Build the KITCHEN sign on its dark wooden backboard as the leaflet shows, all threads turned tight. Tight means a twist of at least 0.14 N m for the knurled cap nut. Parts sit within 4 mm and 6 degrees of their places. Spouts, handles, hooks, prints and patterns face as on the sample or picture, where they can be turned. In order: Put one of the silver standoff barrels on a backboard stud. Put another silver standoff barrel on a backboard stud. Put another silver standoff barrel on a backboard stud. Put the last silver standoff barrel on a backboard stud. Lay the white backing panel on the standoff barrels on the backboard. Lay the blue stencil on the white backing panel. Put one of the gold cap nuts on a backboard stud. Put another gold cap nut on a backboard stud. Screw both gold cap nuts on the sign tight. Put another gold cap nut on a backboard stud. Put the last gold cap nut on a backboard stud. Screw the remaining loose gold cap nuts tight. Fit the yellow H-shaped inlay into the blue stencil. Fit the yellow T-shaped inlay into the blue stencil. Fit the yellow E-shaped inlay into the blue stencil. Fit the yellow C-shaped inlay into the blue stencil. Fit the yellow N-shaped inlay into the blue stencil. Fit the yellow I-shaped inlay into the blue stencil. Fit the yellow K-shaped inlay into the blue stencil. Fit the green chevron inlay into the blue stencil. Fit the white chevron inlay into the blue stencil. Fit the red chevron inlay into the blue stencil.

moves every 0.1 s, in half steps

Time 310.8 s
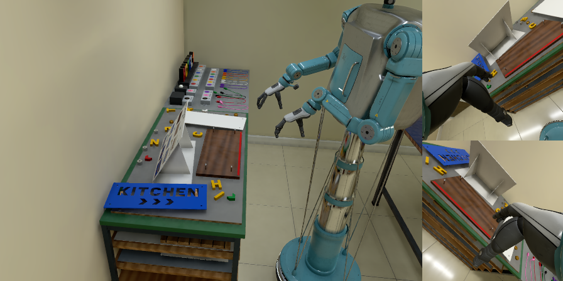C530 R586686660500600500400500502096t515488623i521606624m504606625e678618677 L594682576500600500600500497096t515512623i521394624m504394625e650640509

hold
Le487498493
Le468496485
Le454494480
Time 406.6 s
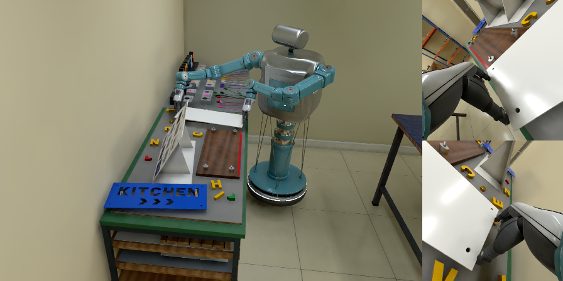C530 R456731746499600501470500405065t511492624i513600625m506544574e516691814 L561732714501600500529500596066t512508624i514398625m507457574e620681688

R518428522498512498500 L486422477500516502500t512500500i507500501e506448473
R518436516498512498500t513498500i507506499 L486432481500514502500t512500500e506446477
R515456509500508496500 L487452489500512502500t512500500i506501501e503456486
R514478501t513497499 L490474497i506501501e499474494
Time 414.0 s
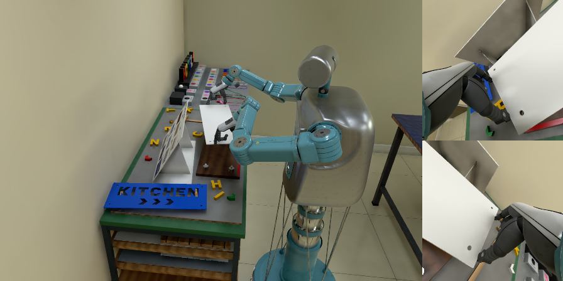C530 R514699696500600501400500495063t511496623i515604624m506544574e600669669 L521700585501600499600499508059t515505623i516406627m507457574e534668518

Ri504504498 B503526489
Ri504504498 B502519492
B501511496
Li505503501
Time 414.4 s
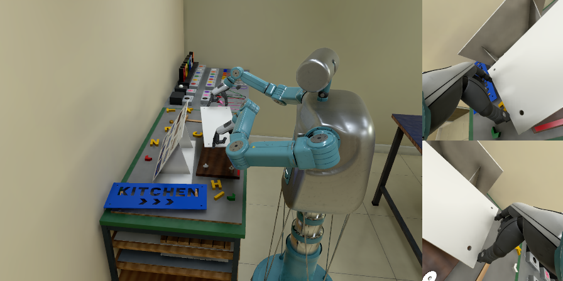C530 R516699691500600501400500497063t511496623i515604624m506544574e601669661 L519700580501600499600499505059t515505623i516405627m507457574e531668512

hold
hold
Ri505505498
Li505503501
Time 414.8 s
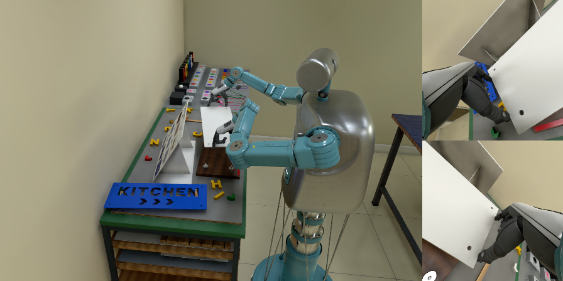C530 R516699691500600501400500497063t511496623i515604624m506544574e601669662 L519700580501600499600499505059t515505623i516405627m507457574e531668512

Li505502500
hold
hold
Ri505505498
Ri505505498 Li505503501
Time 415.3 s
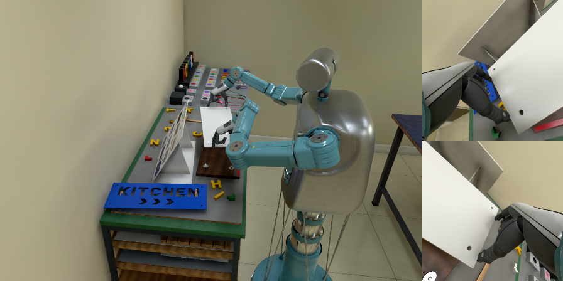C530 R516699691500600501400500497063t511496623i515604624m506544574e601669662 L519700580501600499600499505059t515505623i516405626m507457574e531668512

Ri505505498 Li505504502
Ri505505498 Li505505502
Ri505505498 Li505506502
Ri505505498 Li505506501
R501510488498500500500i505505498 L499506510
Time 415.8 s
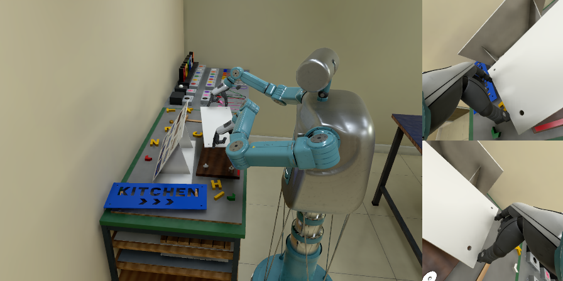C530 R516699691500600501400500497063t511496623i515604624m506544574e601669662 L519700580501600499600499506059t515505623i516406627m507457574e531668512

R505526489498502500500i505505498 L495522513502508502500i505504501e493492495
R509546491498506498500i505505498 L489540513502512502500e487484489
R513558493498508500500i505505498 L483552514504514500500e489492487
R515566493498508500500i505505498 L483562516504514500500e499512488
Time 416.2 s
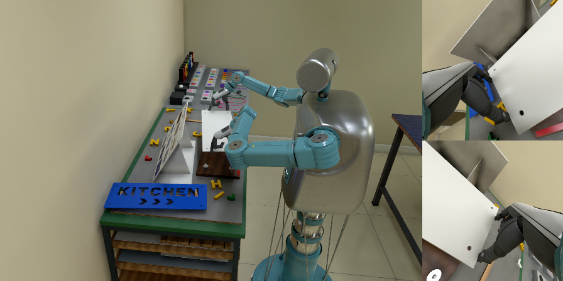C530 R517706691500600501400500501063t511496623i515604624m506544574e604673661 L517707580500600498600500502059t514505623i516406627m507457574e529667509

R517568492498510500500i505505498 L483564516504514500500
R517568492498510500500i505505498 L484564518504516500500i505503501
R517566492498510500500 L484562518504516502500
R513560491498508500500 L486554517504514502500
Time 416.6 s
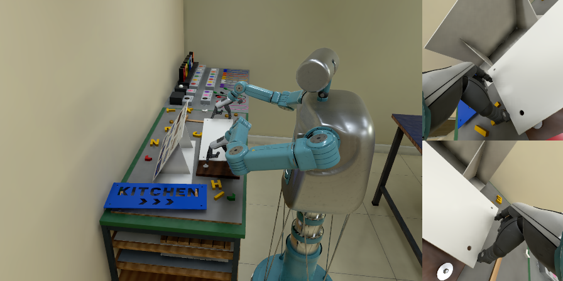C530 R522722692500600501400500510063t511496623i515604624m506544574e610678660 L512723582500600499600500493059t515505623i516406627m507457574e530672507

R511550489498506500500 L489542515504512500500
R505532489 L495526514i504503500
R501514490t508499500 L501510512i504502500
R497504488498500500500
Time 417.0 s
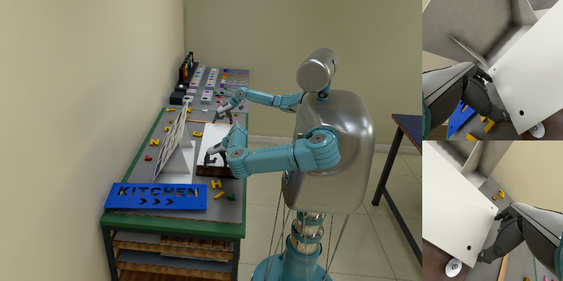C530 R524729693500600501401500513063t512496623i515604624m506544574e612680658 L509729582501600499599499489059t515505623i516406626m507457574e531675507

Li504502501
Ri504505498 Li504503501
Ri504505498 Li504504501
R497500490i504505498
Ri504505498 Li504504501
Ri504505498 Li504504501
Ri504505498 Li504505501
Ri504505498
Ri504505498
Ri504505498 Li504505501
Ri504505498
Ri504505498 Li504506501
Ri504505498
Ri504505498
Ri504505498
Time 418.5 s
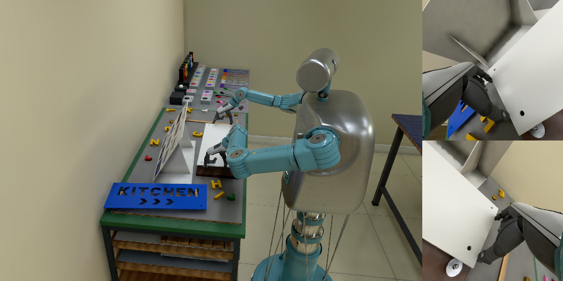C530 R524729692500600501401500513063t511496623i515604624m506544574e612680658 L509730582501600499599499489058t515506623i515408627m507457574e531675507

Ri504505498 Li503506501
Rt509500501
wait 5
Li504506501
Ri503505498
hold
L507494511502504500500
R509500489496500500500 L515494511
R525502488 L527492512500506500500
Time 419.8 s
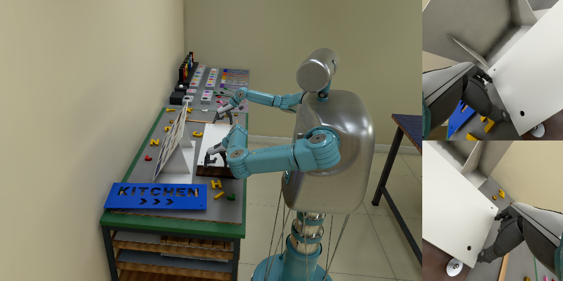C530 R525729692500600501401500513063t511496624i515604624m506544574e613680659 L510729582501600499599499489058t515506623i515408627m507457574e531675507

R531502487496500500500 L533492511
R525504488496502498500 L531494511
R513506489i504505498 L521498510
R503510490 L511502511
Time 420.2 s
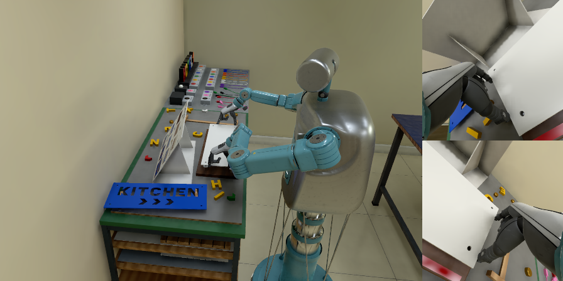C530 R531730692501600500401501515063t511496624i515604624m506544574e619680659 L515729582500600498599499488058t515506623i515408627m507457574e532676507

R499512490 L507506511502504500500
R497514488 L507508511
R497510488 L507504511
Ri504505498
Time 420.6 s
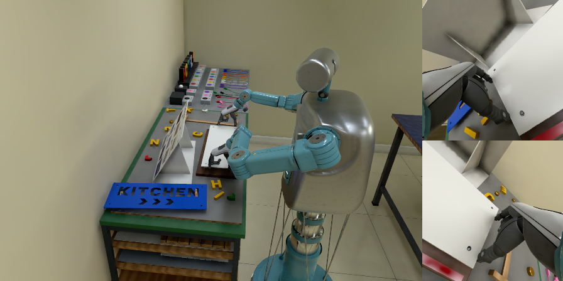C530 R531732692501600500401501515063t511496624i515604624m506544574e619681659 L515732582500600497599499488058t515506623i515408627m507457574e533676507

Rt510500500 Li504505501
Li505505501
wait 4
R497502488i505505498 L505496512
R495504488i505505498 L505498512
R495508488t509500501i505505498 L505502512
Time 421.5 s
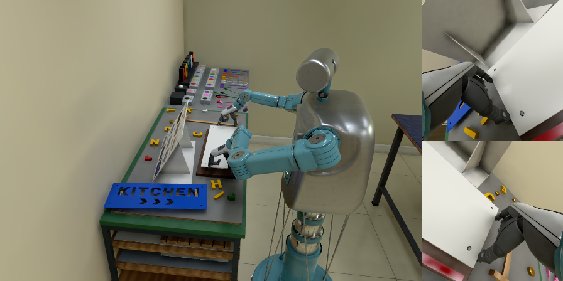C530 R531733692501600500401501515063t511496623i515604624m506544574e618681659 L514732582501600497599499488058t515506623i516408627m507457574e533677507

R495510488 L507506511e500496504
R497508488 Li504505501
Rt509500500i505505498
hold
Ri505505498
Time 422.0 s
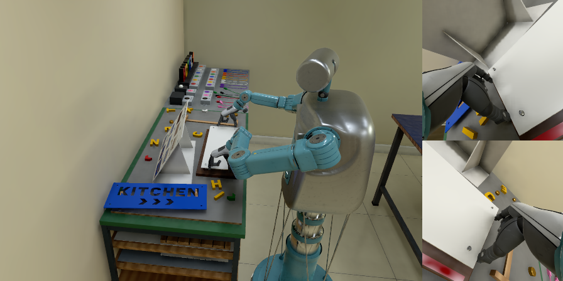C530 R531733692501600500401501515063t511495624i515604624m506544574e618681658 L515733582500600497599499488058t515506623i516408627m507457574e533676508

Ri505505498
Rt509501501i505505498
Ri505505498 Li503505501
Ri505505498
Rt509500500 L505494510
R497504484i505506498
R495504486498498500500 L507494509
R493504491t509501501 L511496511
R495504490t509500501 L507496513
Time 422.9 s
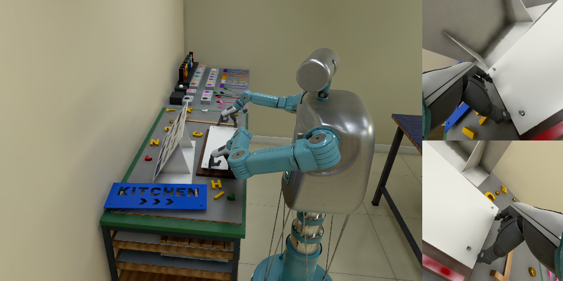C530 R531734692500600500401500515064t512495623i515604624m506544574e618681658 L515733582500600497599499488057t516505623i516408627m507457574e533676507

R499502490i504505498 L501496514
R499502488498500498500t508501500 L501494512504506500500
Ri504505498 L505494510504504500500
Rt508500500i504505498 Li504504501
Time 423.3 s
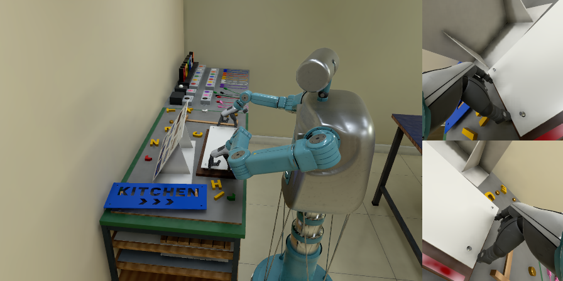C530 R531734692500600500401500515063t512496623i515604624m506544574e619681658 L514733582501600498599499488057t516505623i515409627m507457574e533676507

Rt508501501i504505498 L509496509i504503501
Ri504505498 L507496509502504500500
Ri504505498 Li504503501
Rt508500500i504505498 Li504502500
Ri504505498
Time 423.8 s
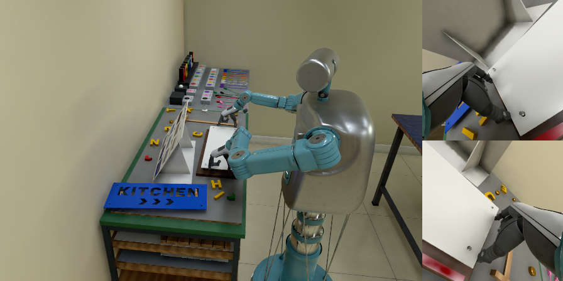C530 R531734692500600500401500515063t511496623i515604624m506544574e619681658 L514733582501600497599499488057t516505623i515409627m507457574e533676507

Ri504505498 Li504501500
hold
Rt508501501 L507496511
R495502490 L507496513i504502501
R497502490 L505496514
R499502488496500500500t508500500 L501494510504506500500
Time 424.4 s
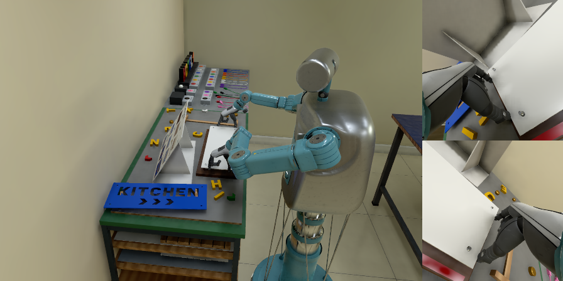C530 R531734692500600500401500515063t511496624i515604624m506544574e618681658 L515733582501600497599499488057t516505623i515408627m507457574e533676508

R499502484i503505498 L503494508
R495502484498498498500 L509496507502504502500
R493500487498496498500 L513496507502500502500
R493500491t509500501 L509496509502502500500
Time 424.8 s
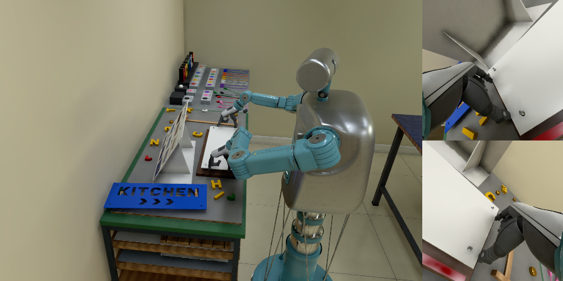C530 R531734692500600500401500515063t510496623i514604624m506544574e619681658 L515733582501600497599499488057t516504623i516408627m507457574e533677507

R495500490 L505496512i504502500
R497500490498500500500t509501501i505505498 Lt503500500
Ri505505498
Rt509500500i505505498
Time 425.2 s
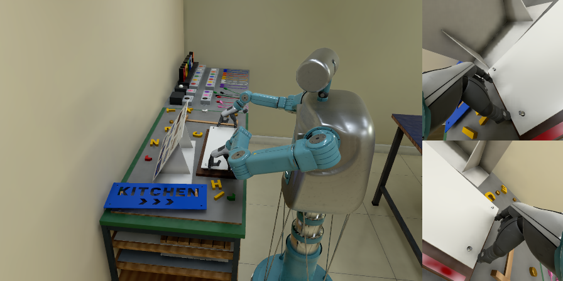C530 R531734692500600500401500515063t511495623i515604624m506544574e618681658 L515733582501600497599498488057t516504623i516408626m507457574e533677508

Ri505505498
Ri505505498
Rt509501501i505505498 Li503503501
Ri505505498
Rt508501501i504504498 Lt502496503i503507503
R497502488t509497499i505509496 L505498510t503501500i504502501
R497504490i505510496 Lt503503499i504498500
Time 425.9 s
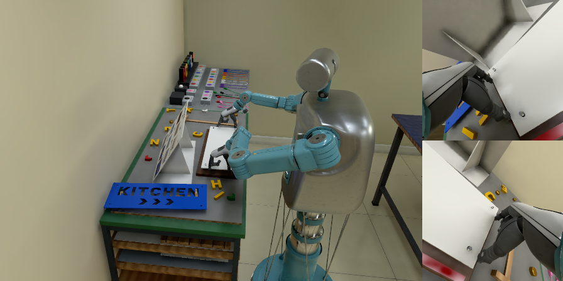C530 R531734692500600500401500515064t511495623i515605624m506544574e618681658 L514733582501600497599498488057t516505624i515409627m507457574e533677508

R498504496t508497499i505510495 L506500501i504496499
R496502504t508498500i505509496 L505500491t503503499i504496499
R499498512t507498500i504509495 L502496484502504502500t503503499i504496499
R502492518i502508496 L498492480i502497499
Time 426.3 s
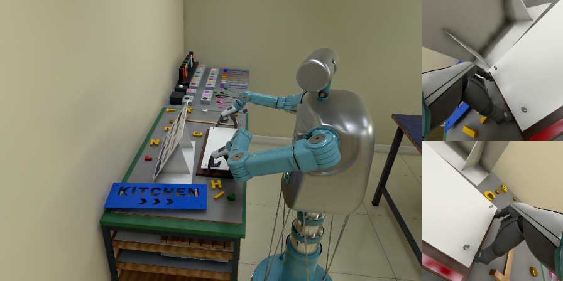C530 R531735694500600499401500514069t518493623i520610622m506544574e617682658 L515733580501600498599499486062t519507622i519404626m507457574e532677505

R502474518i499504498 L496476482t498504500i499495499
R501462514t498497501i496497501 L497462486t497504501i497492499
R501468508t496496501i496495502 L499468492t497504501i497493499
Rt496496500 Li497495499
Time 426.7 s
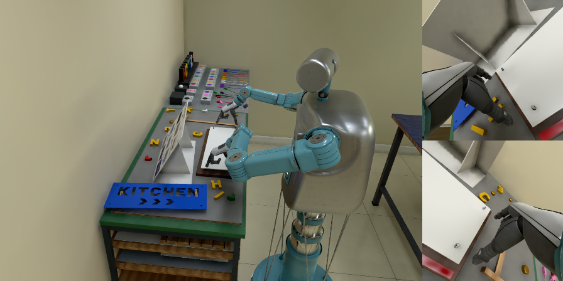C530 R531729696500600499401501514071t516489624i516607623m506544574e617679660 L514727578501600499599499486071t516512623i516395624m507457574e529675502

Lt499500500
hold
Rt500499500
hold
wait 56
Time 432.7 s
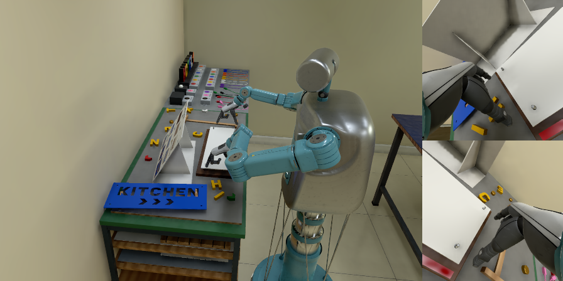C530 R531729696500600499401501515072t515488623i515606624m506544574e617679660 L514727578501600498599499486072t515512623i515394624m507457574e529675502

R500480480t500504501i500498501 L493502487502500500500t500497501i500504501e493494485
R500462456500498500500i500497501 L483502473
R501464426t500509502i500493502m500500499 L478502462502498500500t500497501
R503482401498498500500t500502501i500499501m500500501 L476502458
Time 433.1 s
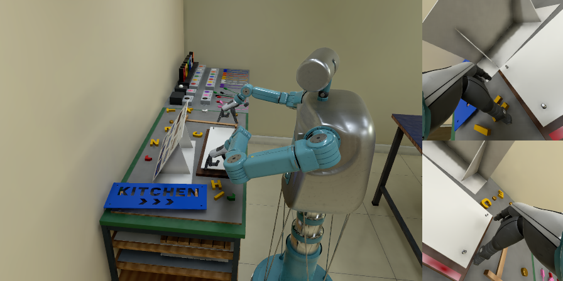C530 R531723688500600499401500514065t515492624i516601625m506544574e622677661 L512728573501600499599499487067t515509624i515398625m507457574e528675497

R504494389496498500500t500499500 L474502454502498500500
R506496387496496500500i500503499m500500501 L471502452504498500500
R505498385 L471504450504496500500
R503500385498498500500 L471504450e489494451
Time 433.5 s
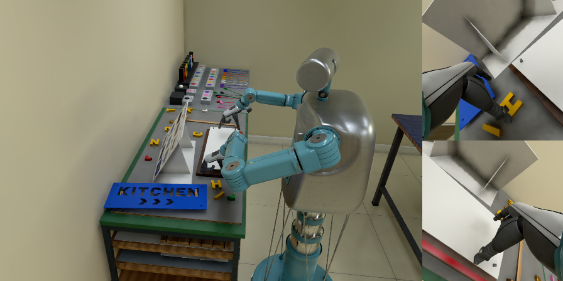C530 R532722664500600498401500512067t515491624i516602625m506544575e628679659 L506728563501600502599499488066t515509624i515398625m507457574e525675486

R504502387496498500500 L471504450502498500500e489492451
R504500387496496500500 L471504450502498500500
R500500388 L471504450502496500500
R494502388498496500500 L471502450502496500500
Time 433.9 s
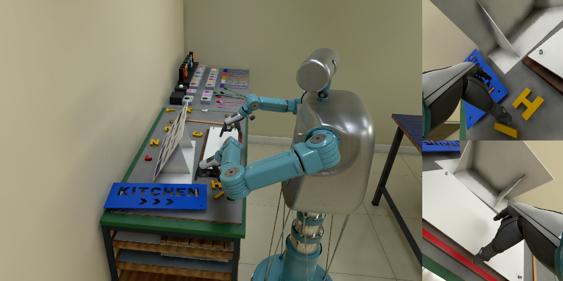C530 R533722640500600496401500510067t515491624i516602625m506544575e627685656 L500729553501600503600499490066t515509624i515398625m507457574e524674475

R482504389496496500500 L471504450
R472506392 L471504450502498500500
R460506395498498498500 L471504450504498500500e504490451
R452508398498496500500 L471504450504496500500e504488453
